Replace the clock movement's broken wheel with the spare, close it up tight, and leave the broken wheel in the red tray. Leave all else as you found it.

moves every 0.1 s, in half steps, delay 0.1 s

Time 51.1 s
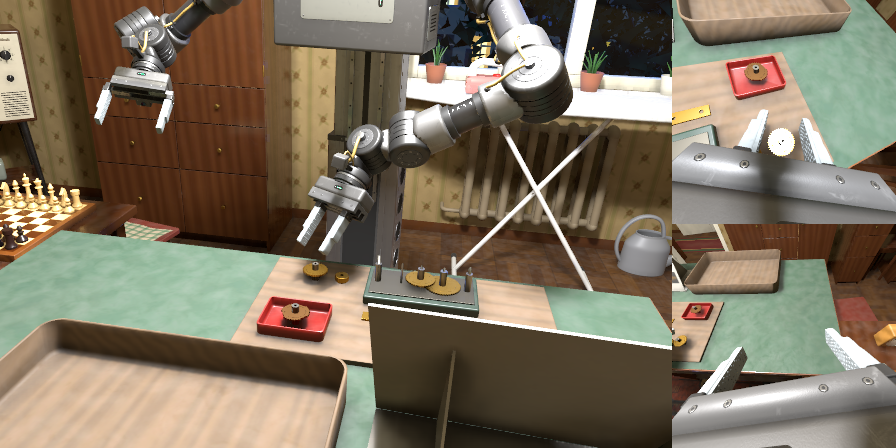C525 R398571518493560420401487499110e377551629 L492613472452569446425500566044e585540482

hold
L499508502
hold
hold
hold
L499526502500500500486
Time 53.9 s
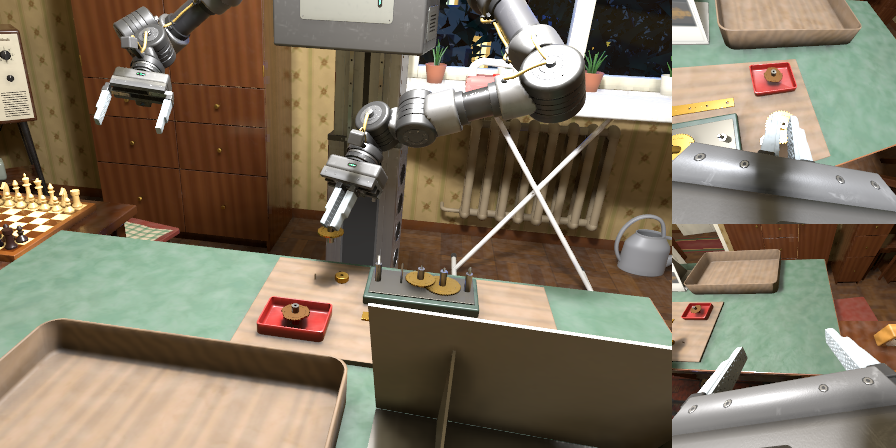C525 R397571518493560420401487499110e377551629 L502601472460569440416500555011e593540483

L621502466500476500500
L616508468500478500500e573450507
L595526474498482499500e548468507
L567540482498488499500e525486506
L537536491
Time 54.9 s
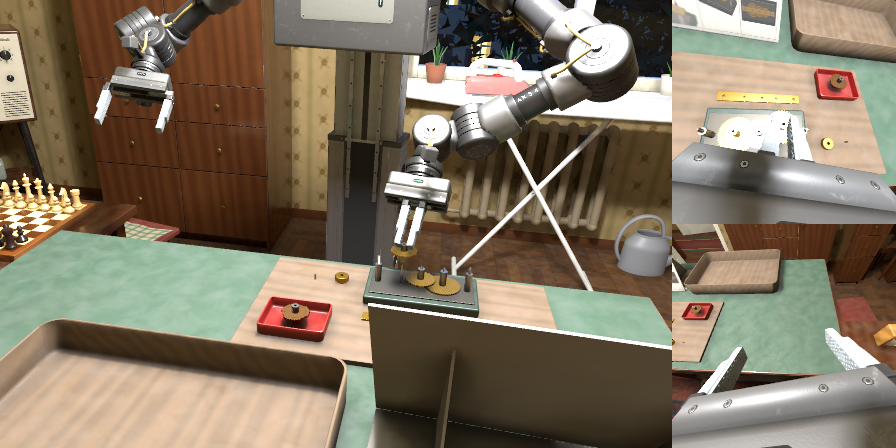C525 R398571518493560420401487499110e377551629 L532606463474569433407500536011e613531487

L499504502
L499506502
L501510503
L501512503
L499514502
L499514502
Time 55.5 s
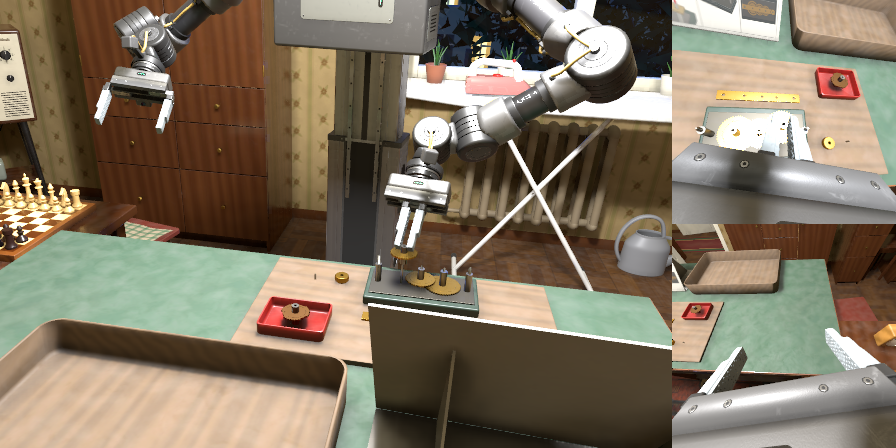C525 R398571518493560420401487499110e377551629 L532608463474569433407500537011e612532487

L500514500
L502514501
L500514500
L499514502
L499514502
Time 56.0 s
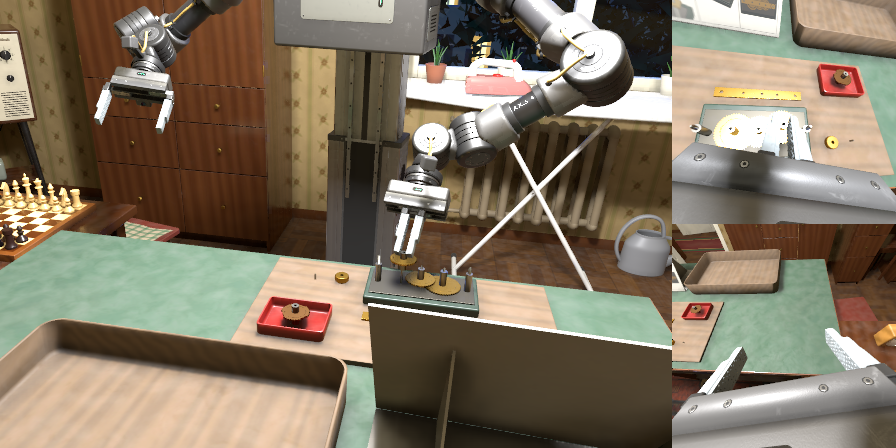C525 R398571518493560420401487499110e377551629 L532611463474569433407500537011e611534487

L502514501
L502514501
L500514500
L499514502
L499514502
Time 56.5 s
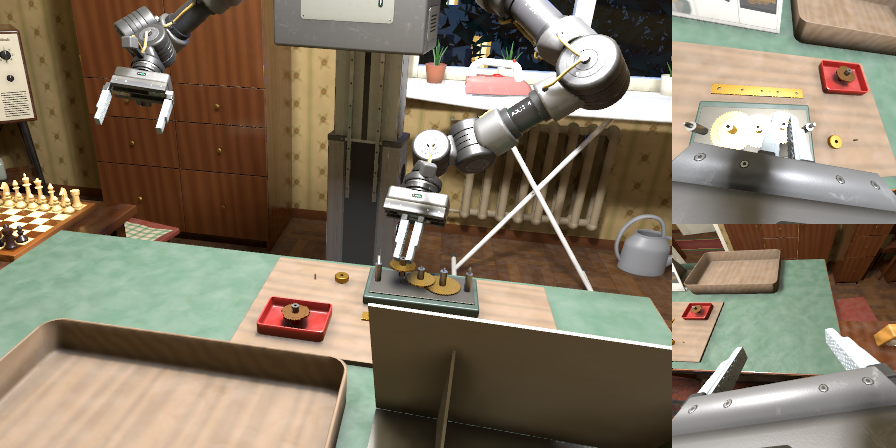C525 R398571518493560420401487499110e377551629 L532614463473569433407500537011e610535487

L500514500
L500514500
L500514500
L502512501500500500517
L500508500
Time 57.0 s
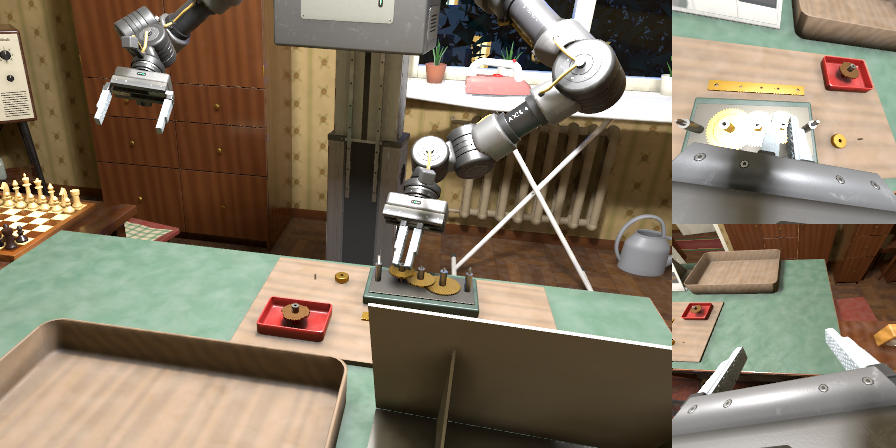C525 R398571518493560420401487499110e377551629 L532617463474569433407500537011e609537488

hold
hold
hold
hold
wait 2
L500480500502496501500
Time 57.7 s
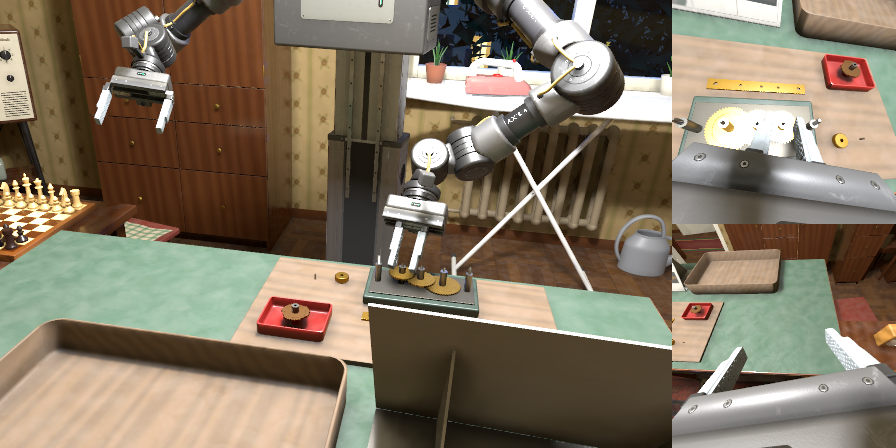C525 R398571518493560420401487499110e377551629 L532618463474569433407500537028e608538488

L500462500505492504500
L501462498507486504500
L501478498509482505500
L499484497509480505500
L499484497511480506500
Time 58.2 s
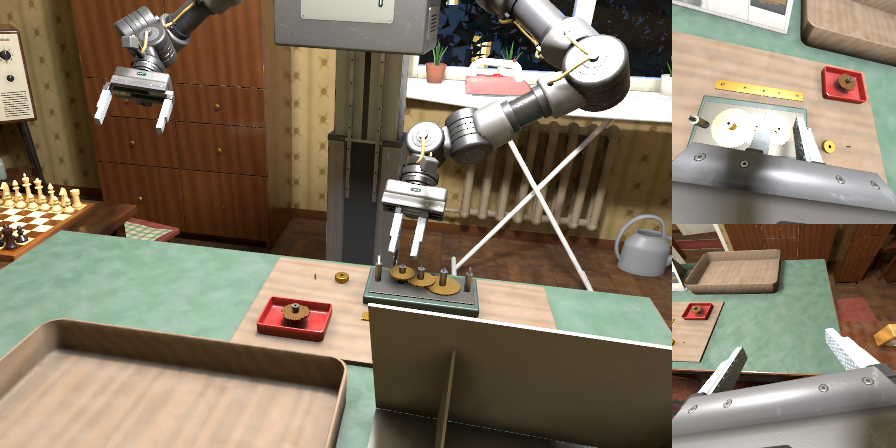C525 R398571518493560420401487499110e377551629 L532610463478572434404495526028e612536489

L499484497511482506500
L506488494508484502500
L504496493506486502500e487554534
L505500491506488502500e479546525
L503502490506490502500
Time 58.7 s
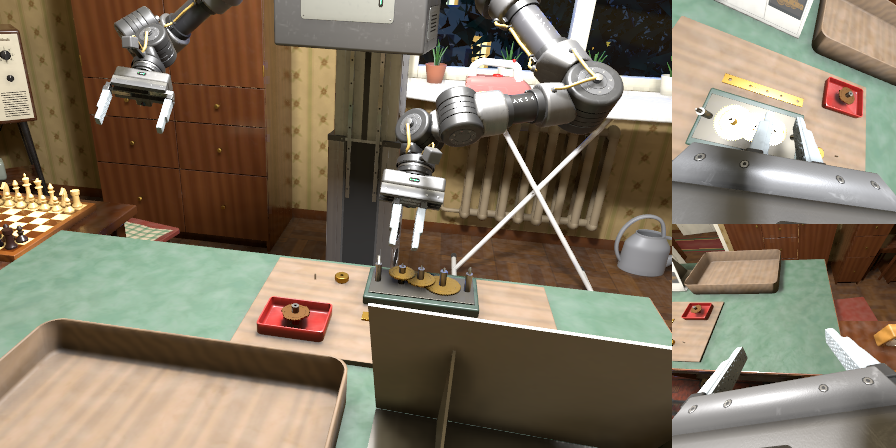C525 R398571518493560420401487499110e377550629 L532606461485576436401490512028e613548498

L501504490506490502500
L502504492504490501500
L502502492504490501500
L503502490504490501500
L485494487503492505500e440564543
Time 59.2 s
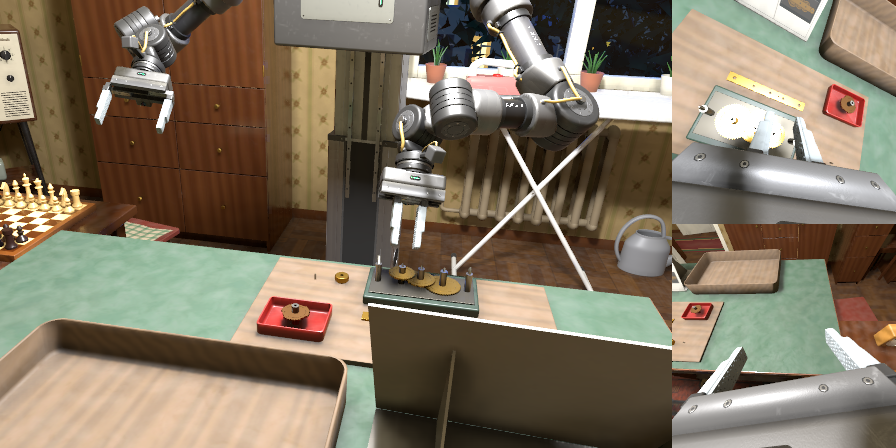C525 R398571518493560420401487499110e377551629 L533605459489578439401487502028e607558503

L474488483500494506500e418594585
L500502487506490502500e400614627
L522512484510478501500e371600632
L526514479516468503500e360566600
L512508470516464507500e376530552
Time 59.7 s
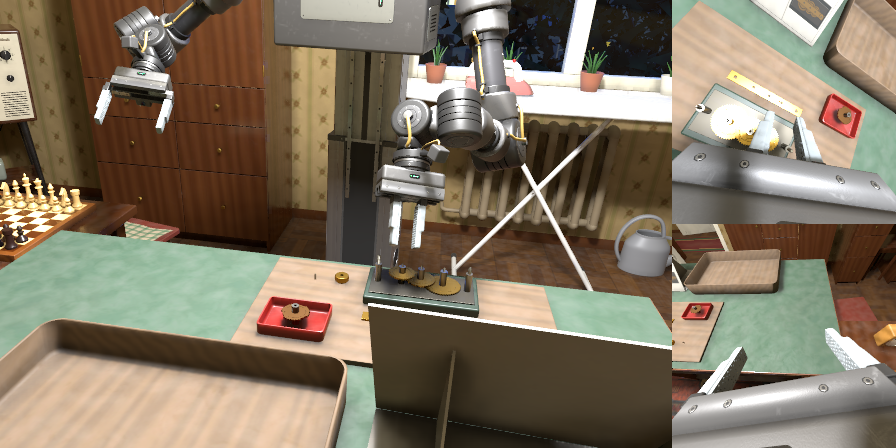C525 R398571519493560420401487499110e377550629 L533603456493581442402484489028e586579524

L507504460520458509500e401506512
L505502451522450511500
L506502449525446512500
L505502447525446514506
L505514453525446514500
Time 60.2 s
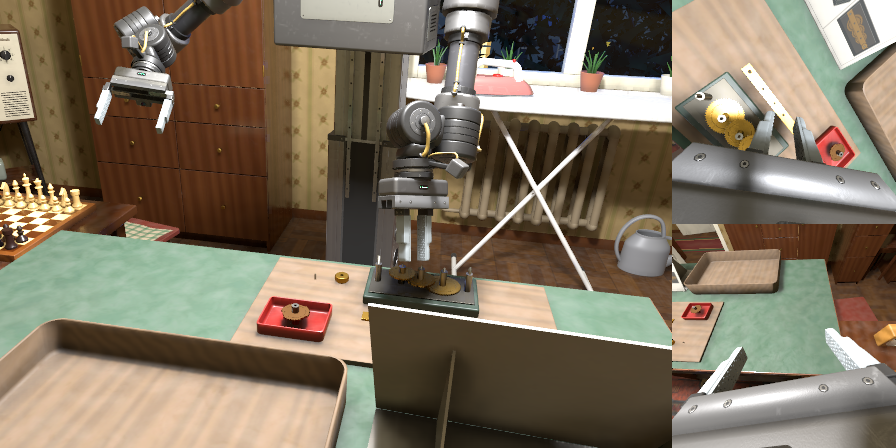C525 R398571518493560420401487499110e377551629 L535604445504592460417481448028e562580527

L507528460525446512500
L510540476525446512500
L509546492525446514500
L506550506525446514500
L505552512523448514500
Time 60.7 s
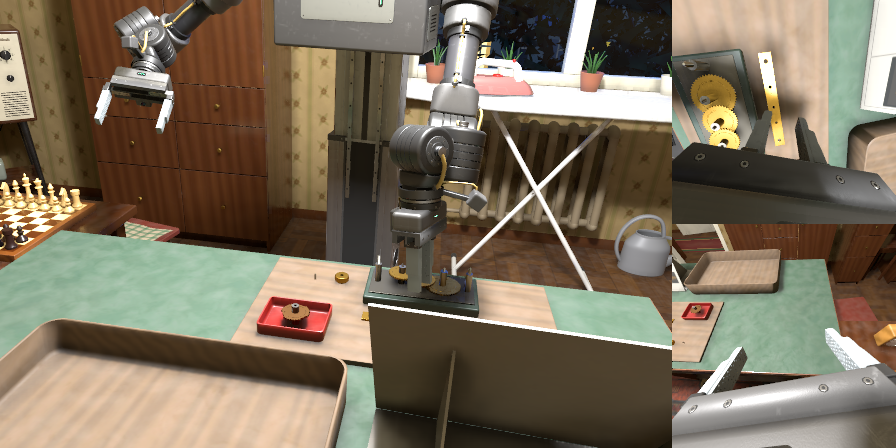C525 R398571518493560420401487499110e377551629 L537613439505599485453489412034e558573515

L503552509520456511500
L504554508516466507500
L503540503509480505500
L501520503
L500506500
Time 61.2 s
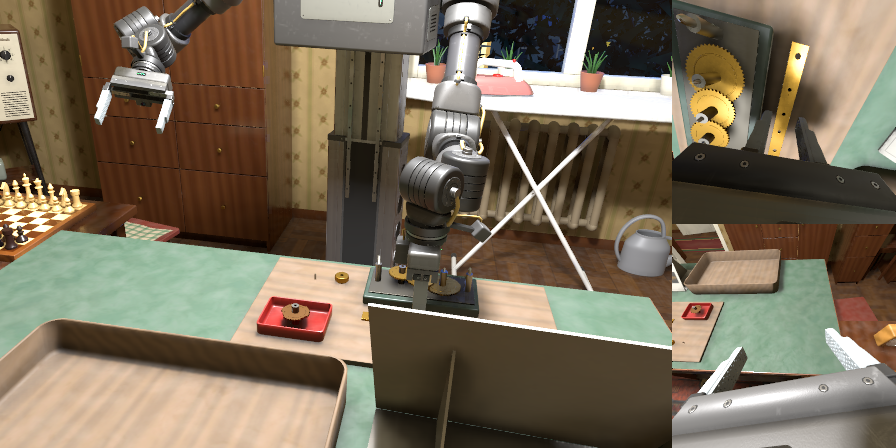C525 R398571518493560420401487499110e377551629 L538624441500600500482500402034e559572512

hold
hold
hold
L500526500
L502546501
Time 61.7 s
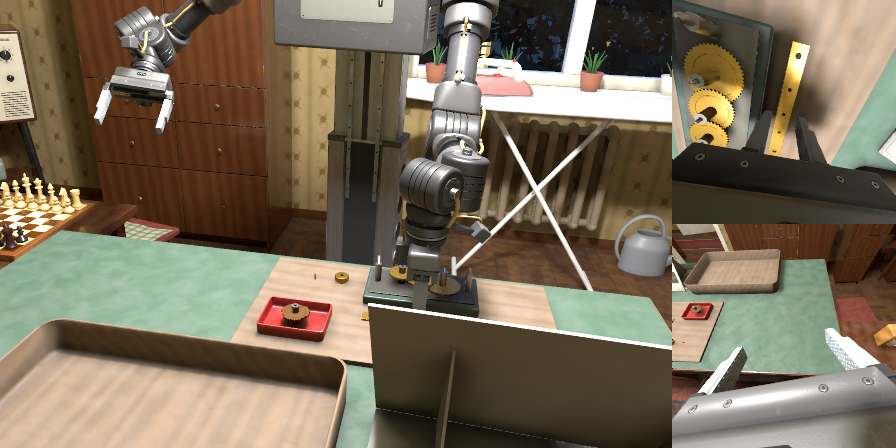C525 R398571518493560420401487499110e377551629 L538625441500600500481500402034e559572512

L502542501
L503520499
hold
hold
L498502499500500500480
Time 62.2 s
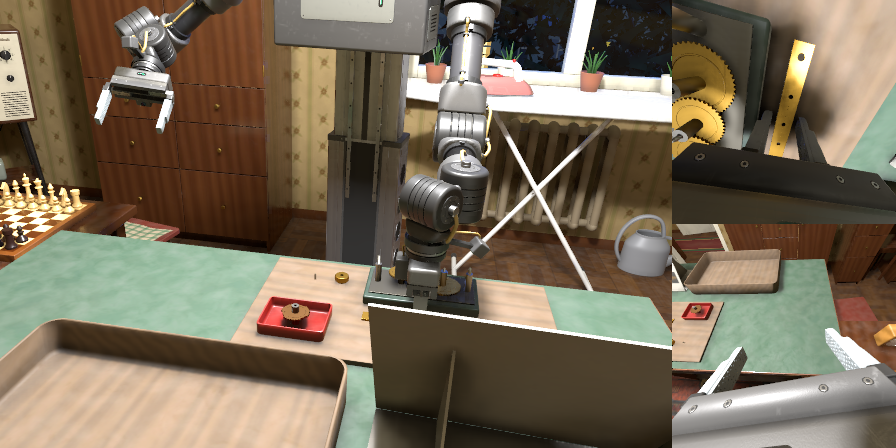C525 R398571518493560420401487499110e377551629 L538631441500600500481500402034e562572511

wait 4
L500502500
L500502500500500500490
hold
hold
hold
Le502492488
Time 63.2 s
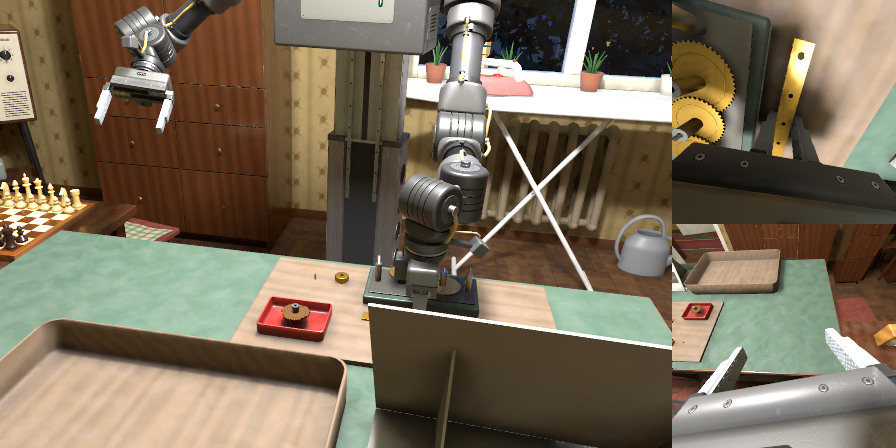C525 R398571518493560420401487499110e377551629 L538631441500600500481500402022e562572511

Le507486477
Le509482471
Le510480470
Le512476468
Le515474467
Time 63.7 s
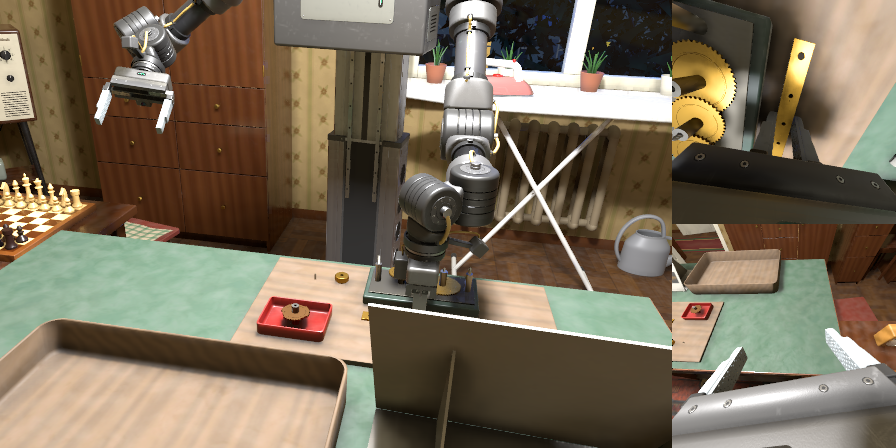C525 R398571518493560420401487499110e377551629 L538631441500600500481500402022e564569506

Le516472465
Le518470464
Le518468464
Le517468466
Le517468468
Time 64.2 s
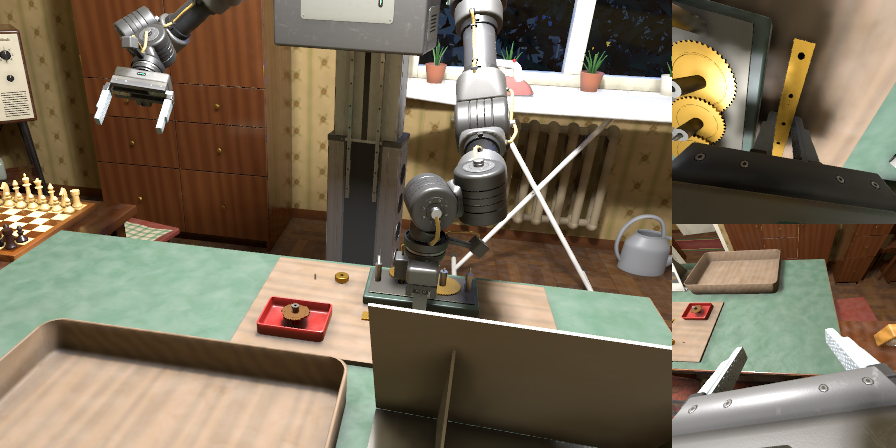C525 R398571518493560420401487499110e377551629 L538631441500600500481500402022e569562498

Le516466470
Le516468471
Le515468473
Le513468473
Le512468475
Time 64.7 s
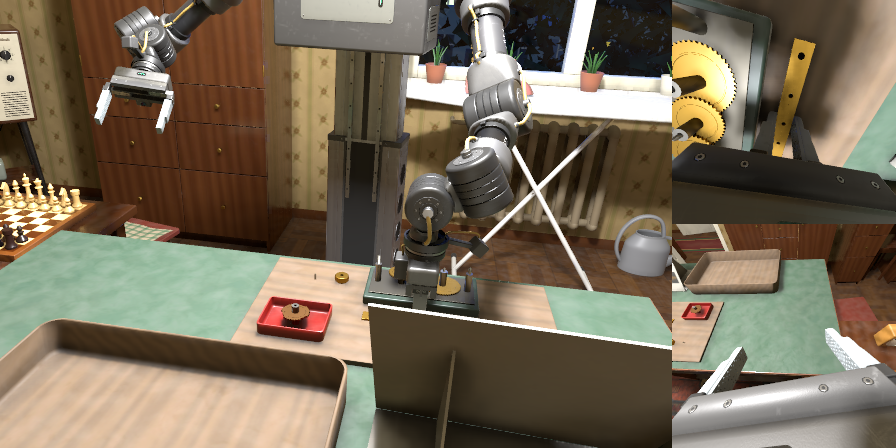C525 R398571518493560420401487499110e377551629 L538631441500600500481500402022e574555491

Le512468477
Le509468478
Le509468478
Le509468480
Le507466479
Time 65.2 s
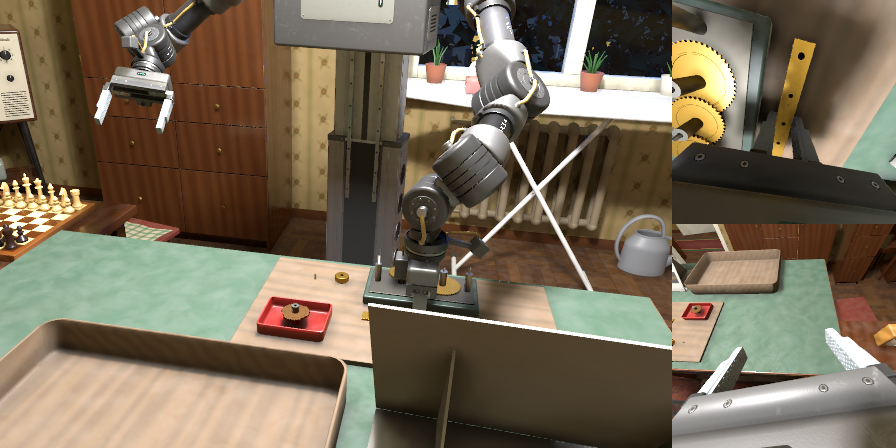C525 R398571518493560420401487499110e377551629 L538631441500600500481500402022e576547486

Le507464479
Le504466480
L501490498e510464482
L501456498500500500500e522456478
L500420500e536442474
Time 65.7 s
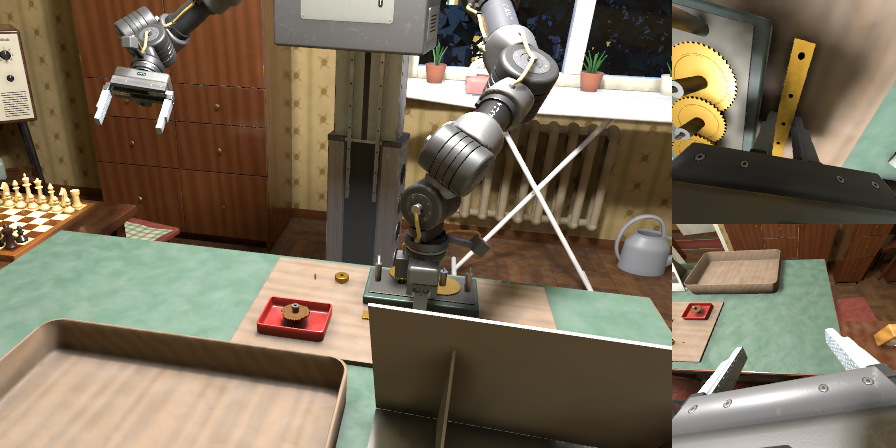C525 R398571518493560420401487499110e377551629 L538630441500600500481500402022e577540481

L503394511e545430472
L506398533502500501500e552440481
L513432569e566464498
L520472595e568478505
L519506597e554484507
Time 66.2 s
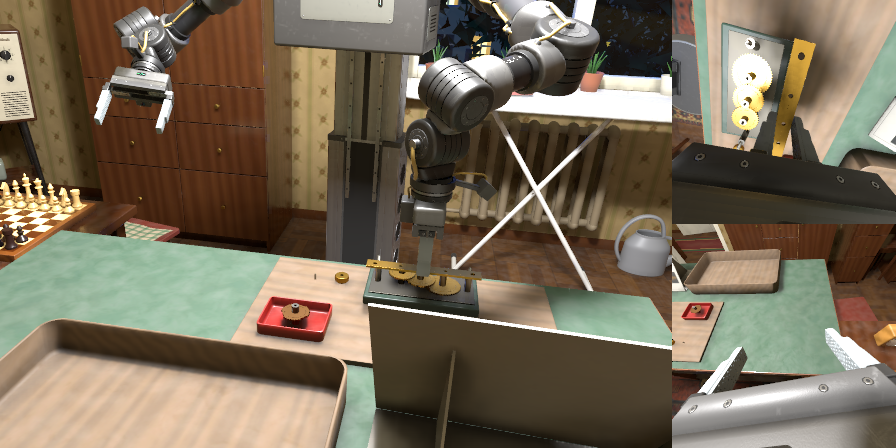C525 R398571518493560420401487499110e377551629 L540609450500600499482500402022e589527477

L514520574e533484502
L505518537e513484498
L501510511e503488497
hold
hold
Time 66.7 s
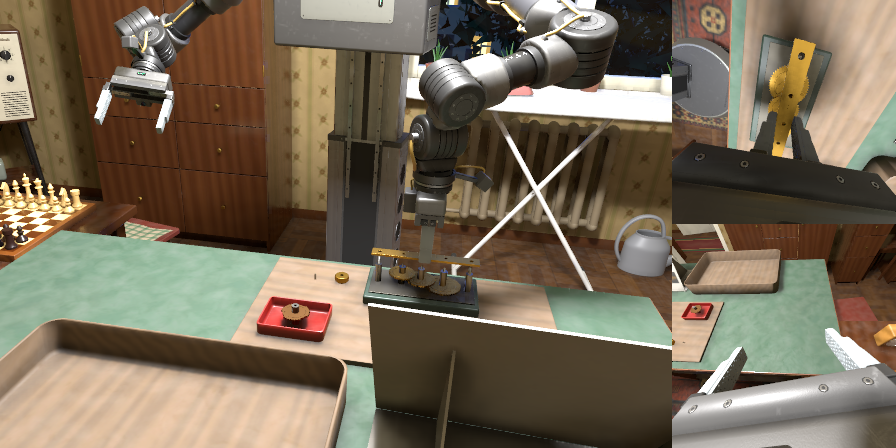C525 R398571518493560420401487499110e377551629 L542611463500600500482500402022e597525478

hold
hold
L499504497
L499506497e499488496
L500510500e497488495
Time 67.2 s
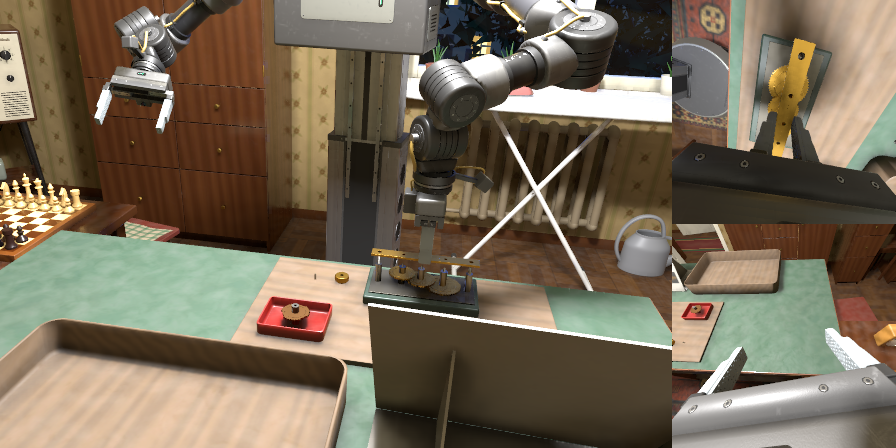C525 R398571518493560420401487499110e377551629 L542612462500600500481500402022e597525478

L500512500e499490496
L500512500e499494497
L500512500e499494497
L500514500
L500514500
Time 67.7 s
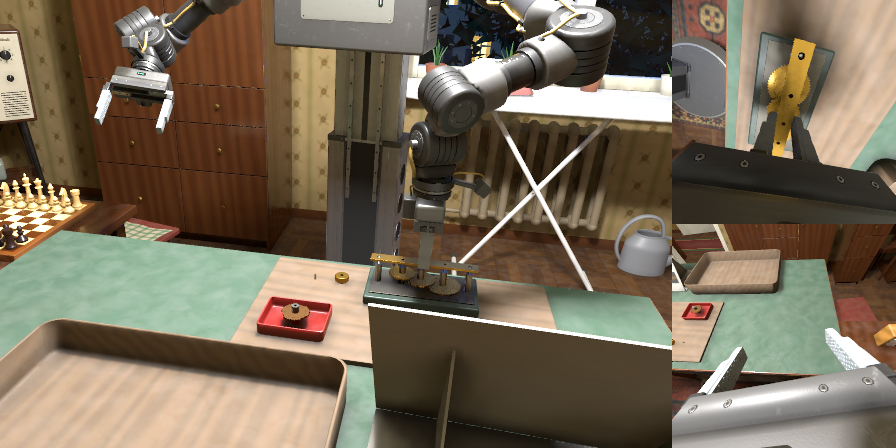C525 R398571518493560420401487499110e377550629 L542614463500600500482500402022e596524477

L501514498
L500512500500500500512
hold
L500504500
hold
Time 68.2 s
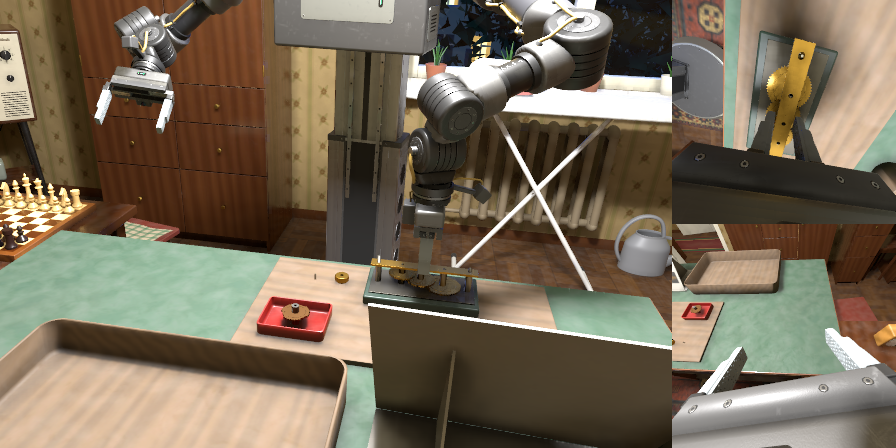C525 R398571518493560420401487499110e377551629 L542617463500600500482500402033e596525477

hold
hold
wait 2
L498474499e501468490
L489452503500500500510e495444482
L458452512e468440475
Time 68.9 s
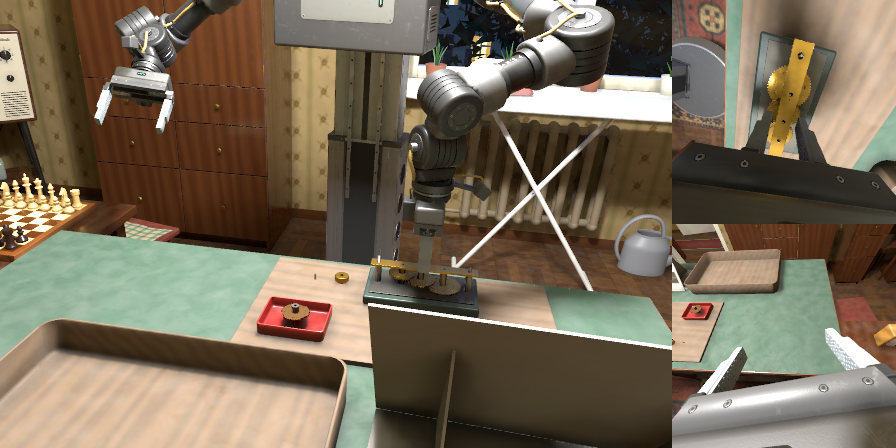C525 R398571518493560420401487499110e377551629 L542613462500600500482500402034e596523477

L429472525e437458475
L406486530e414476478
L400496530e404480484
L400502530e400486491
L404508530e404498498
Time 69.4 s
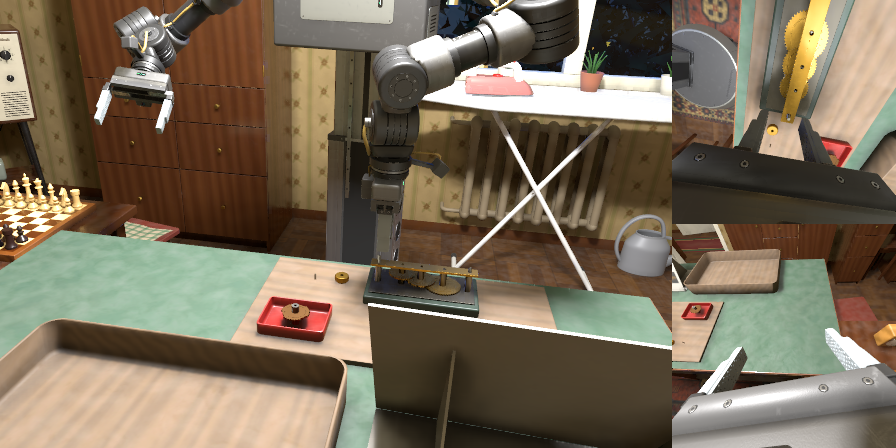C525 R397571518493560420401487499110e377551629 L522608469500600500482500402044e580515471

L420534526e420522508
L443564519e441540514
L470578509e461544517
L489574503
L500548500
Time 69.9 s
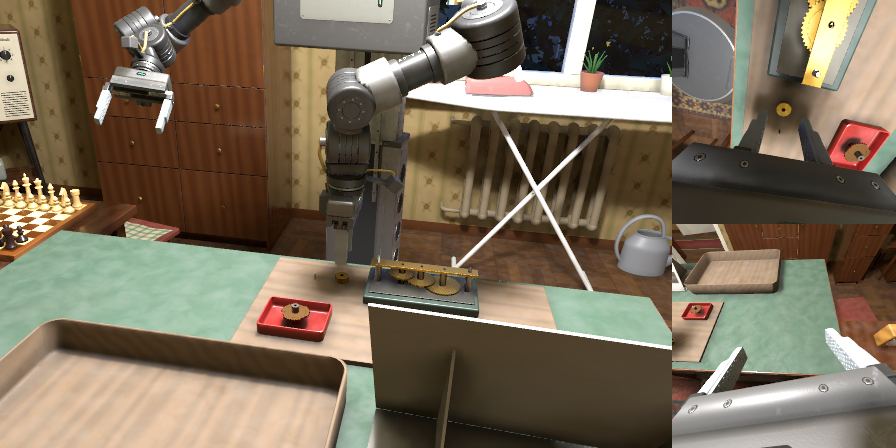C525 R397571518493560420401487499110e377551629 L507620474500600500482501402044e560521474

L502522501
hold
hold
hold
hold
L500526500500500500496
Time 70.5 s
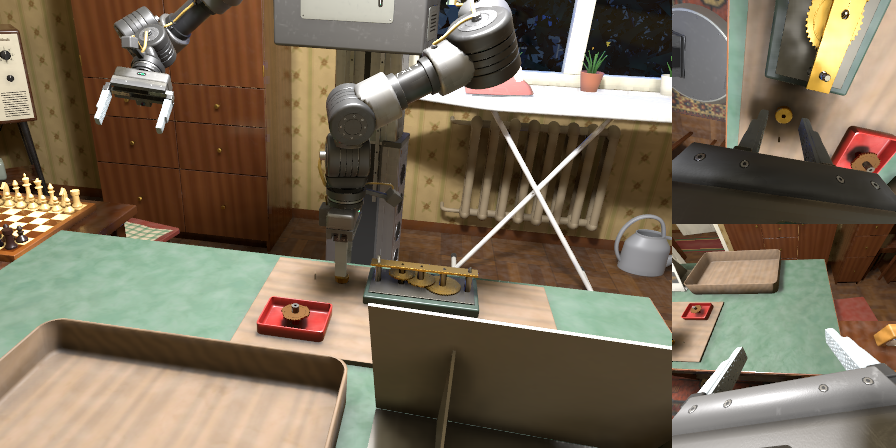C525 R398571518493560420401487499110e377551629 L507624474500600500482500402044e559525475

L500546500
L499542502
L498520499
hold
hold
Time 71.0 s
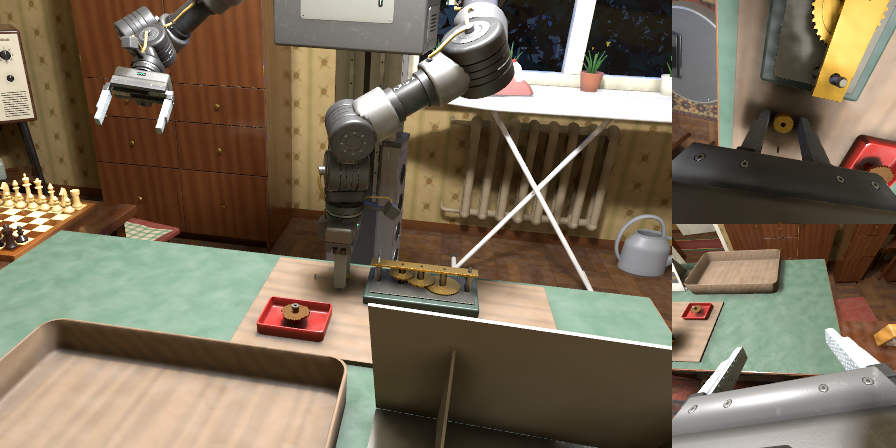C525 R398571518493560420401487499110e377551629 L506630474500600500482500402040e558529477

L500502500500500500478
hold
hold
hold
L500502500499500502492
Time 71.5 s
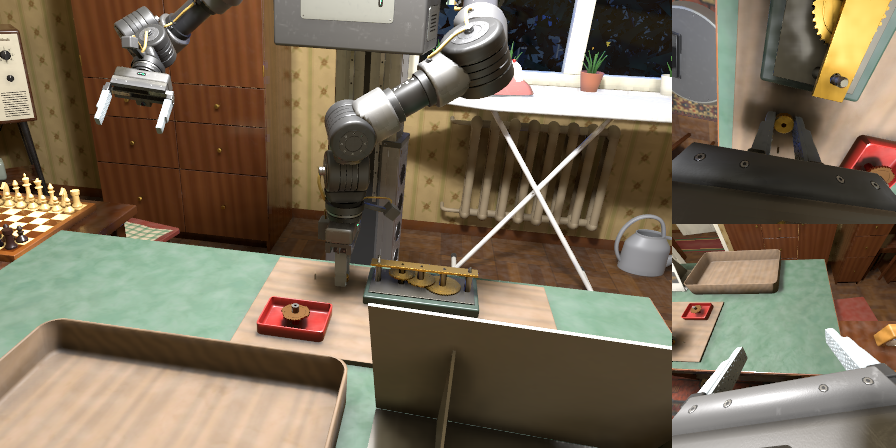C525 R398571518493560420401487499110e377551629 L506631474500600500482500402025e558529477

hold
L502504501500500500500
hold
hold
L500480500500496500500
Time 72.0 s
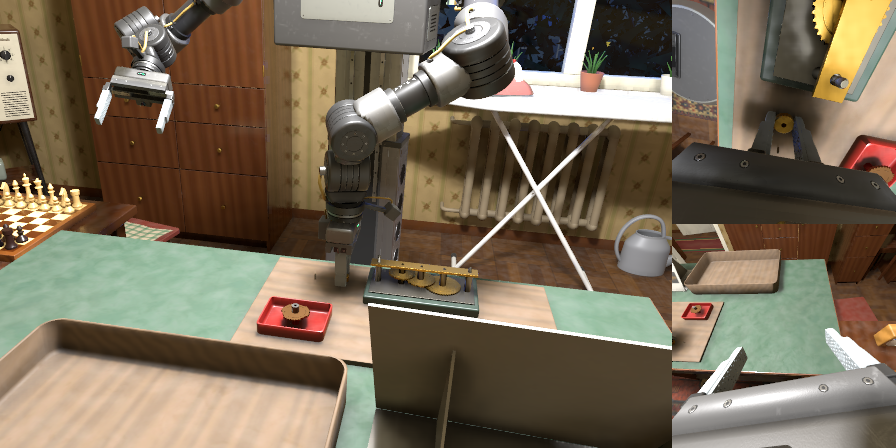C525 R398571518493560420401487499110e377551629 L506631474500600500482500402025e558529477

L500454500500490500500
L501436498500478500500
L502434501500468500500
L502432501500464500500e514456483
L506434496500464500500e513444481
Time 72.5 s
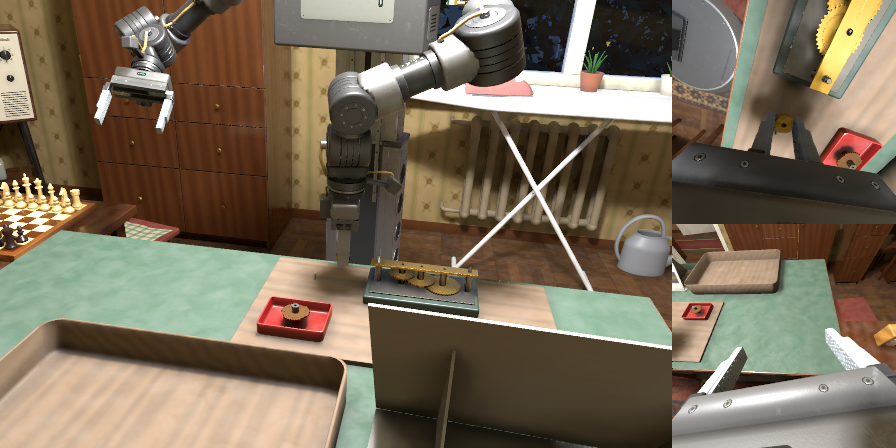C525 R398571518493560420401487499110e377551629 L507618474499600500499500400025e561524475

L525448489503464499500e523444482
L542464480503464499500e544458487
L557484474500464500500e555480493
L561500474500464500500e558496498
L554516476500470500500e550506502
